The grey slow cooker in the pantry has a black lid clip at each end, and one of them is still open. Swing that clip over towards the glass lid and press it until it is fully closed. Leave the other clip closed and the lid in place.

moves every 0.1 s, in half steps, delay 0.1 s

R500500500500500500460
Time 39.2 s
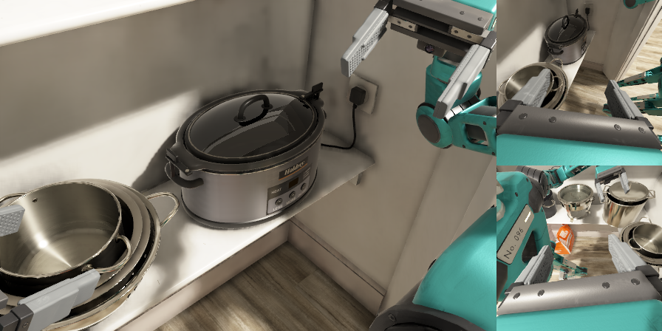C540 R538553343440548436423490564094e588596397 L457580313542547577580521444094e463588211

R490510500501502496460
R472526498502506492460
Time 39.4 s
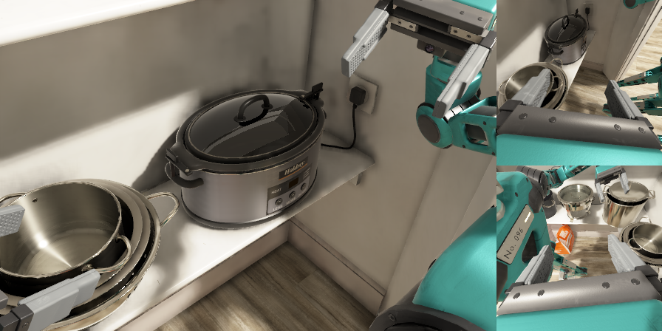C540 R537554343441549436424491564083e587596397 L457580313542547577580521444094e463588211

R453544501500510488460
R440558502501514484460
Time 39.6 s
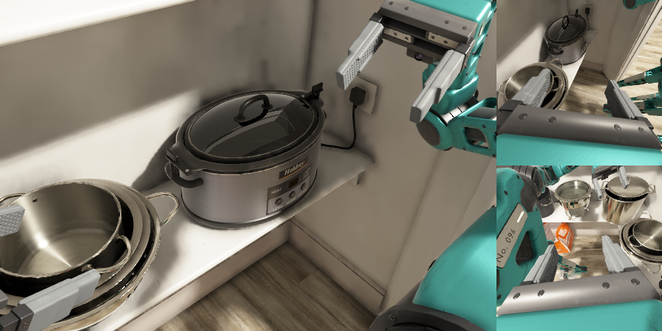C540 R532559343441552438426494567065e587598396 L457580313542547577580521444094e463588211

R429566506502518480460
R423572509500522478460
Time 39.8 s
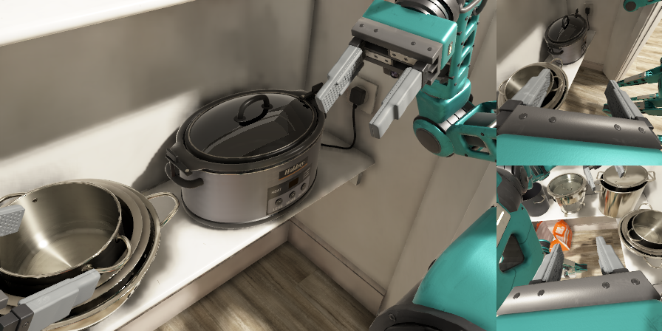C540 R524566343441557443430500571047e586600395 L457580313542547577580521444094e463588211

R422574515501526476460
R422574521503528474462e474508487
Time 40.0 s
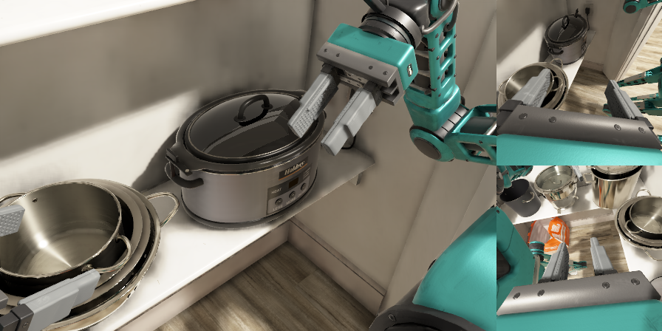C540 R516575345442562448437506578029e584601393 L457580313542547577580521444094e463588211

R424572526503528476500
R429568531503530476500
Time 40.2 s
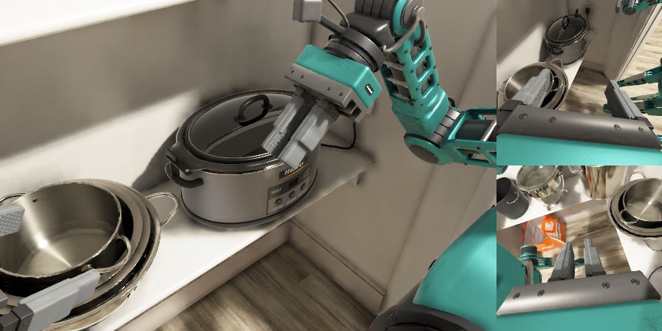C540 R507583347443568455446511584011e581602392 L457580313542547577580521444094e463588211

R434562536505532476500
R439558541504532478500
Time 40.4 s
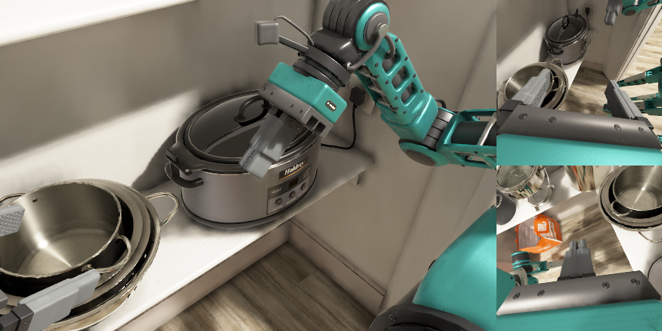C540 R500590351445574462458514590000e578601391 L457580313542547577580521444094e463588211

R444554544504532480500
R448550547504534480500
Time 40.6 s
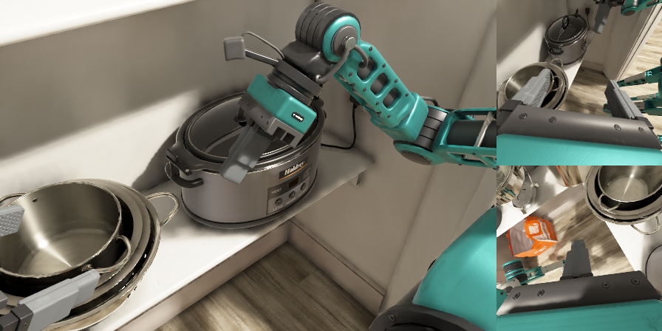C540 R493596356447579470470516594000e576600390 L457580313542547577580521444094e463588211

R451544549505534483500
R455542552505534483500e471492490
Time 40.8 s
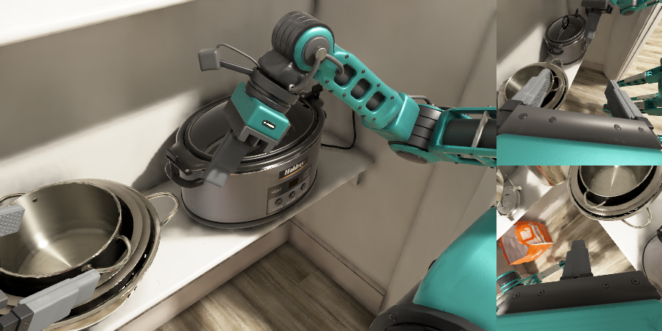C540 R488601361449583478483516597000e573599390 L457580313542547577580521444094e463588211

R458538555505536485500
R462536558507536485500
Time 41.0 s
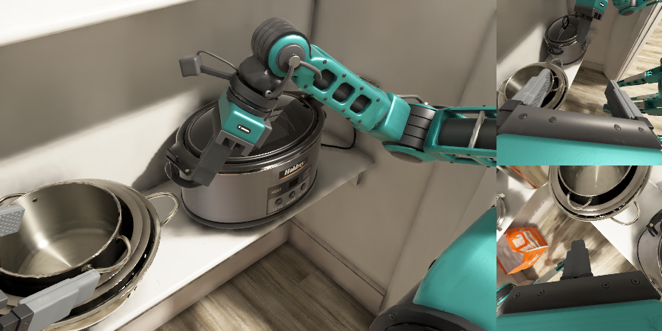C540 R483606367452587486497514599000e569598389 L457580313542547577580521444094e463588211

R464534560507536487500
R466532560506534489500
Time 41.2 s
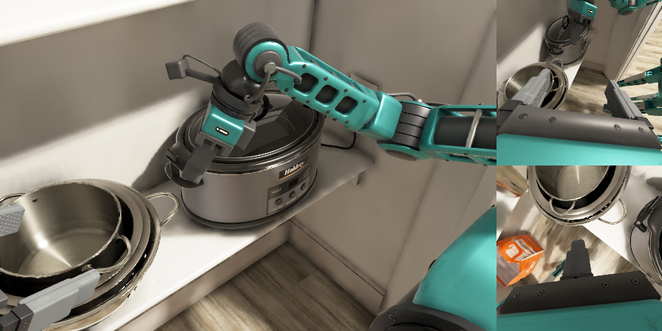C540 R479610374456590494512512599000e567596388 L457580313542547577580521444094e463588211

R469530561508536489500
R471528562508536489500
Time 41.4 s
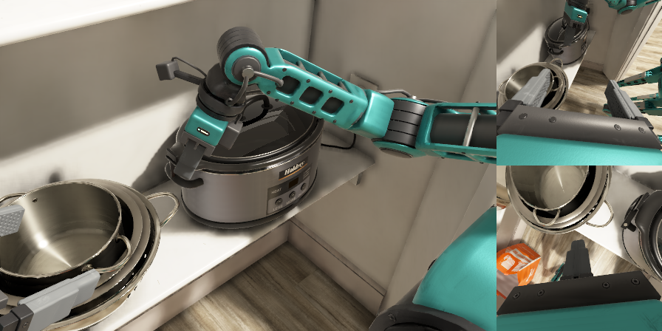C540 R476613380460592503525508596000e564594387 L457580313542547577580521444094e463588211

R474524558508534491500
R477520553507530493500
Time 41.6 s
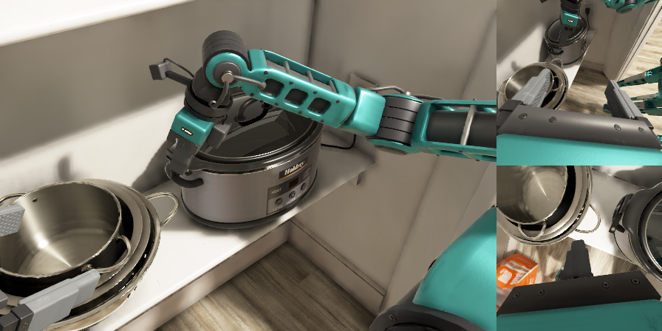C540 R473616387464593510538504592000e561592386 L457580313542547577580521444094e463588211

R482516541507522497500
R486512530506516499500
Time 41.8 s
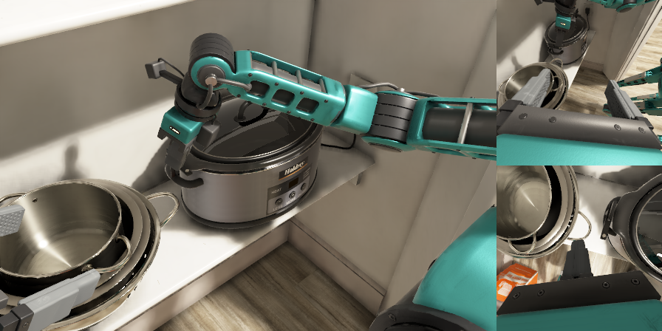C540 R471618392467593516546501589000e558591386 L457580313542547577580521444094e463588211

R493508517504510499500
R496502507
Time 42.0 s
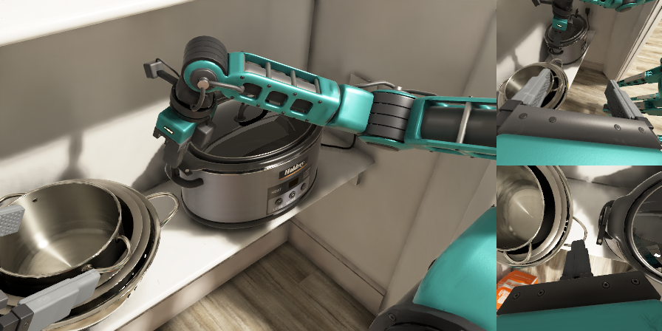C540 R470619394468593519550500587000e557590385 L457580313542547577580521444094e463588211

R500500502
hold
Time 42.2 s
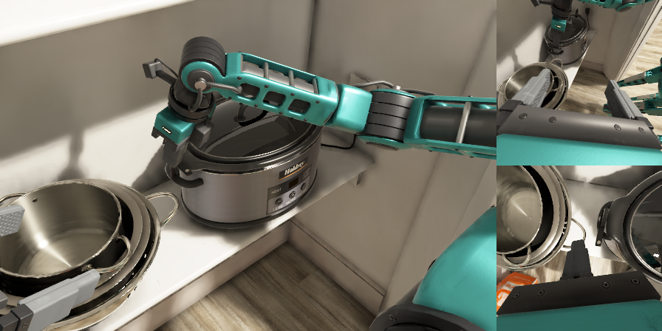C540 R469619394468593519550499586000e557590385 L457580313542547577580521444094e463588211

hold
R499512506500502500500
R493532515
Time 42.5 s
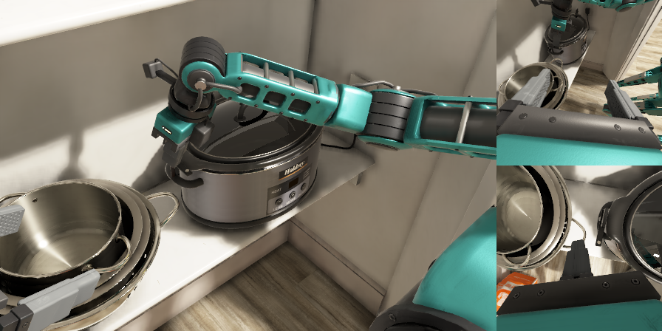C540 R469619394468593519550499586000e557590385 L457580313542547577580521444094e463588211

R490544518500502500500
R492546519500502500500
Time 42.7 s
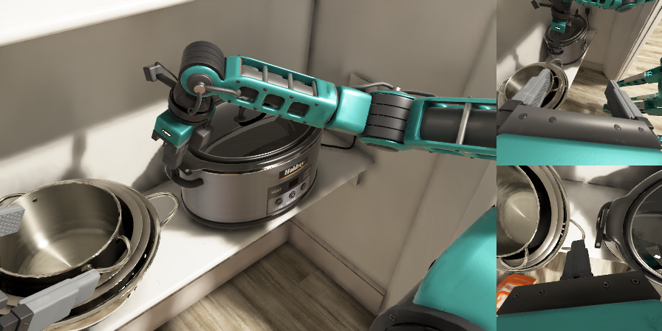C540 R469623397469593519551499586000e557591384 L457580313542547577580521444094e463588211

R496538518500502500500
R503526517e505514495
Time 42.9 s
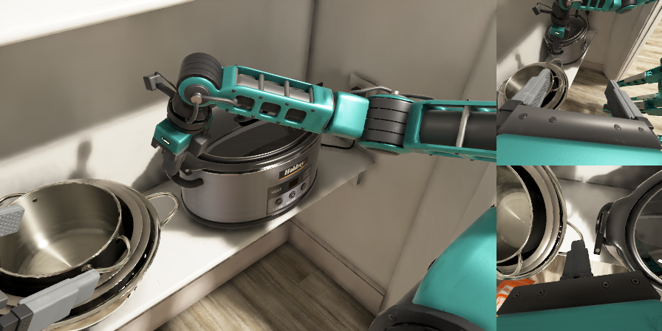C540 R468629399469593520552499585000e557592384 L457580313542547577580521444094e463588211

R516514520502500502500
R534506523503500505500
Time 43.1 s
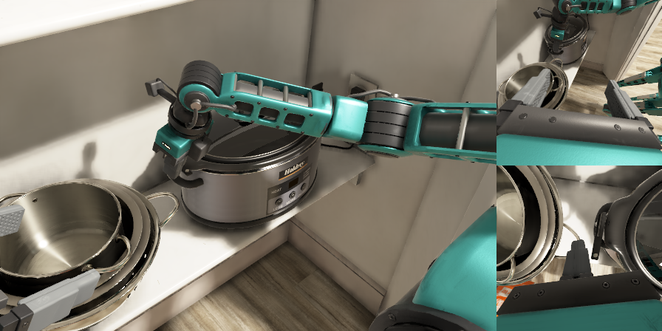C540 R469631400469593520552500585000e559594384 L457580313542547577580521444094e463588211

R541500531505500507500
R536500534504500509500
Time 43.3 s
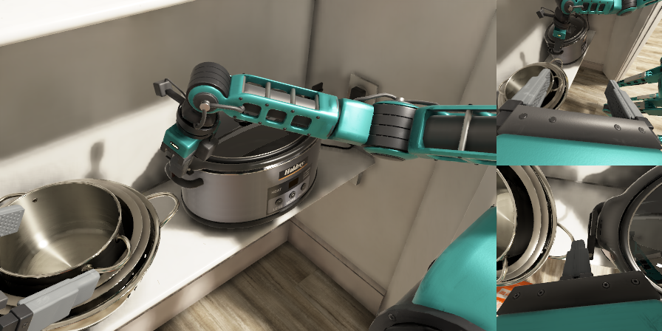C540 R473631403467592521552499585000e565596387 L457580313542547577580521444094e463588211

R527500540504500509500
R518500544505500507500
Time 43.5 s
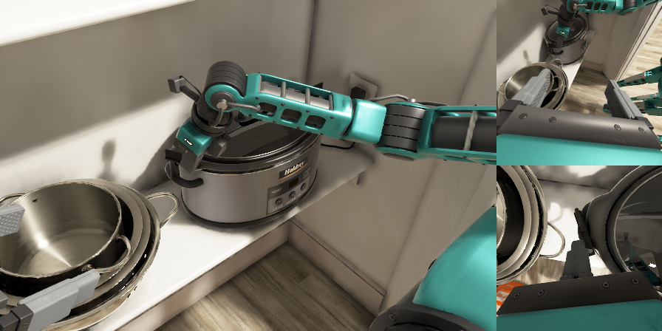C540 R476631407463590523552500585000e569598389 L457580313542547577580521444094e463588211

R509500549505500507500
R500502549505500507500
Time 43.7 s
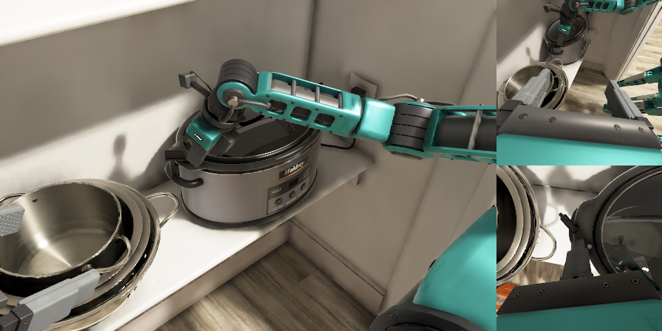C540 R478631412461589524552500585000e571597390 L457580313542547577580521444094e463588211

R494504540505502505500
R489510524502502502500
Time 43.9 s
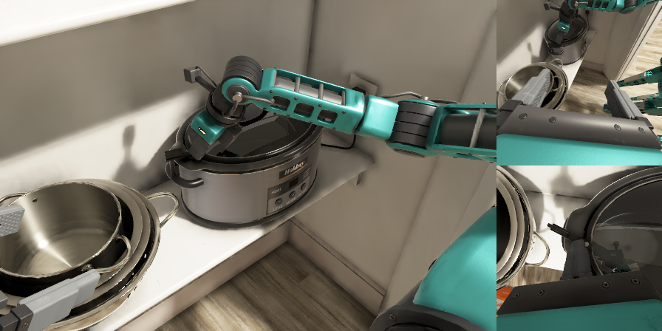C540 R478631418458587526552500585000e572597391 L457580313542547577580521444094e463588211

R487512516
R484514517
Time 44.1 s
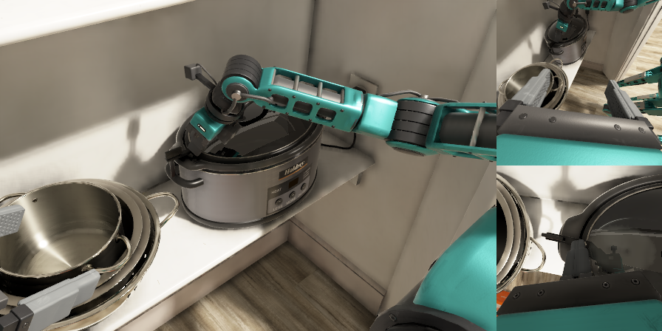C540 R477631419458587526553500585000e571596390 L457580313542547577580521444094e463588211

R484516519
R495510503502500500510
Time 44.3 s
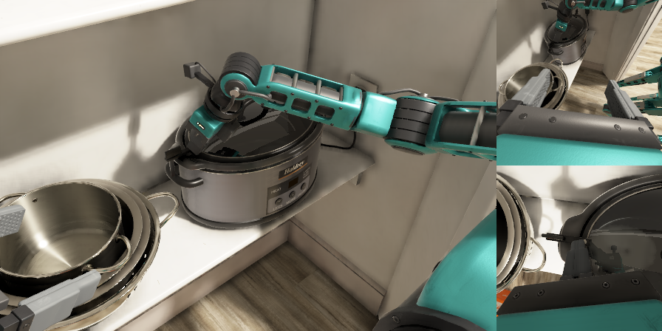C540 R477631420459587526553500585000e570596390 L457580313542547577580521444094e463588211

R498504498502500500505
R498504500
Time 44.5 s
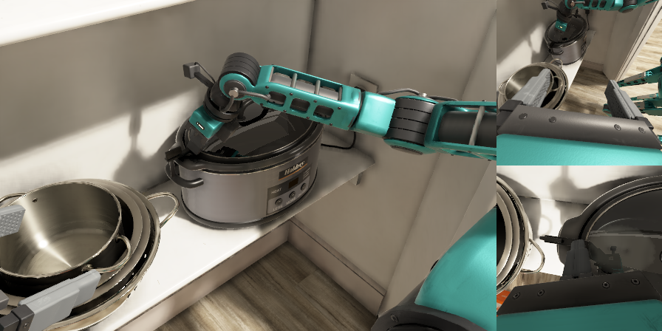C540 R476631419458587526552500585004e570596390 L457580313542547577580521444094e463588211

hold
hold
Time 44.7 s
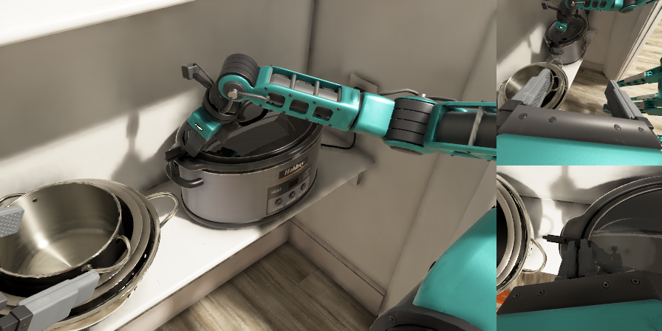C540 R477631420459587527553499585000e570596390 L457580313542547577580521444094e463588211

R505492493
R515480487498500500540
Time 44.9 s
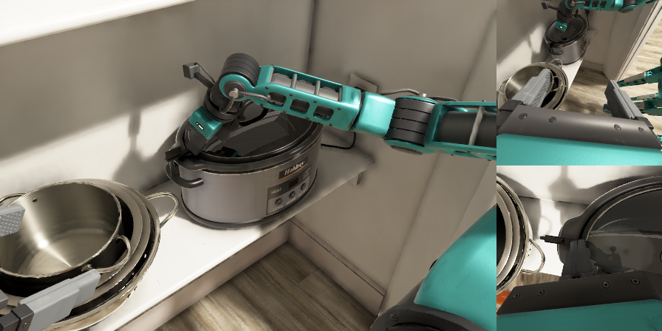C540 R477631420459587527553499585000e571596391 L457580313542547577580521444094e463588211

R525466478498500500540
R532456472498500498540
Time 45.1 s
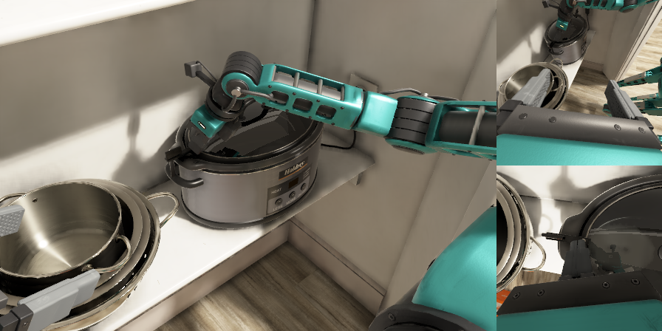C540 R479628418459587526553500585000e573596392 L457580313542547577580521444094e463588211

R537456467497498495540
R537460467493498493540
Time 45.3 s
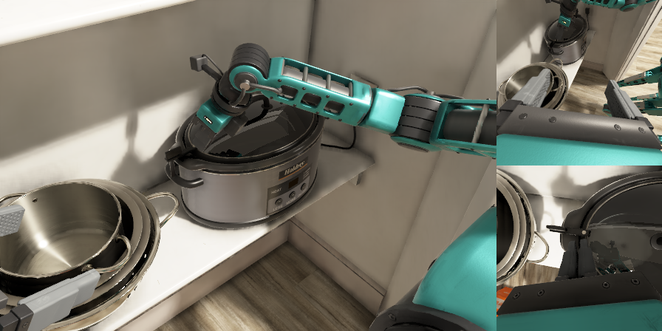C540 R483623415459588526553500585016e576595394 L457580313542547577580521444094e463588211

R532470472494500491540
R525478478494500491540
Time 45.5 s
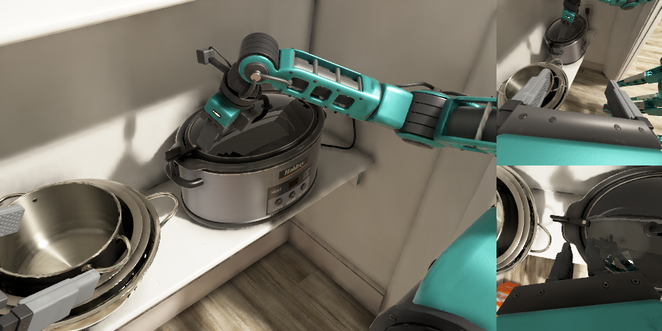C540 R487619411462589523552500585034e577594395 L457580313542547577580521444094e463588211

R515488489495500493540
R503496496498500498540
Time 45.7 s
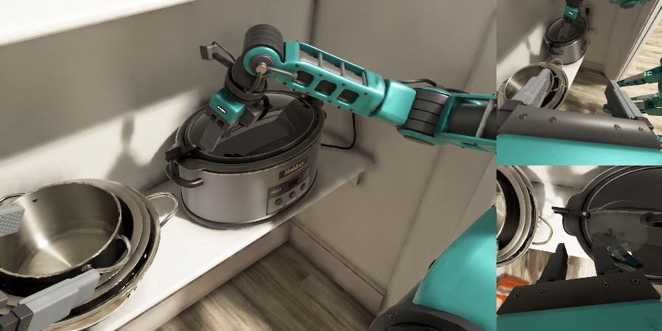C540 R489617409465591521552500585052e577594395 L457580313542547577580521444094e463588211

R498500500500500500538
hold
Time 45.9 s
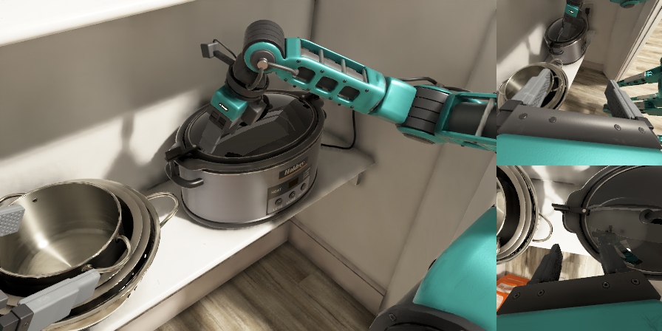C540 R489617409465591521552500585070e577594395 L457580313542547577580521444094e463588211

hold
hold
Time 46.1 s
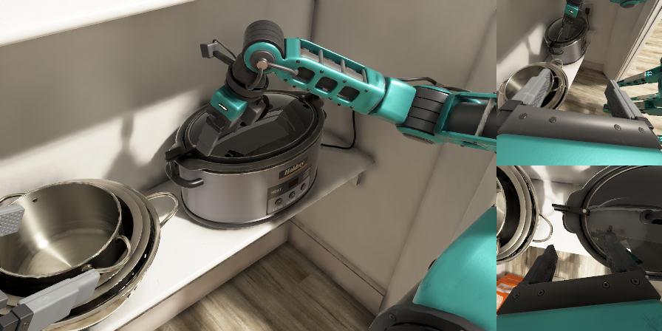C540 R489617409465591521552500585088e577594395 L457580313542547577580521444094e463588211

hold
hold
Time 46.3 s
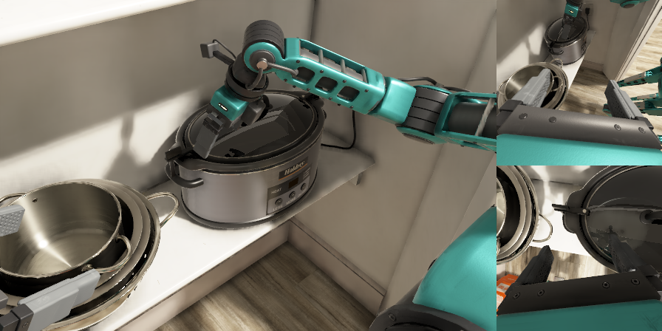C540 R489617409465591521552500585094e577594395 L457580313542547577580521444094e463588211

hold
hold
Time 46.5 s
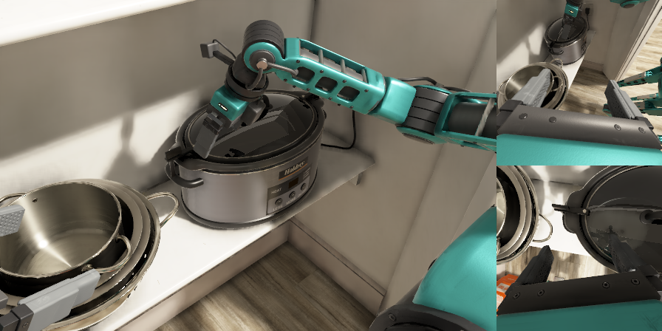C540 R489617409465591521552500585094e577594395 L457580313542547577580521444094e463588211

hold
hold
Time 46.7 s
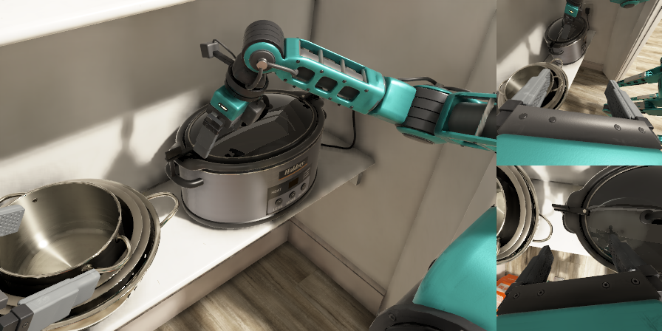C540 R489617409465591521552500585094e577594395 L457580313542547577580521444094e463588211

hold
hold
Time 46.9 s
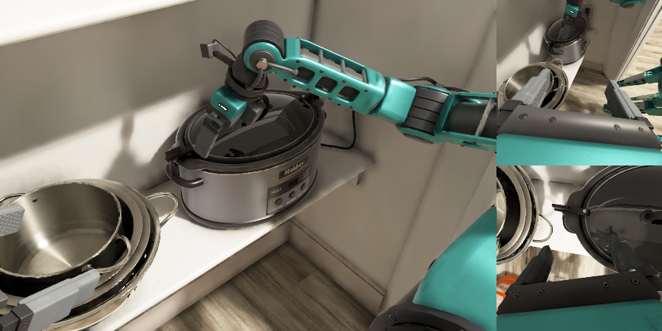C540 R489617409465591521552500585094e577594395 L457580313542547577580521444094e463588211

done
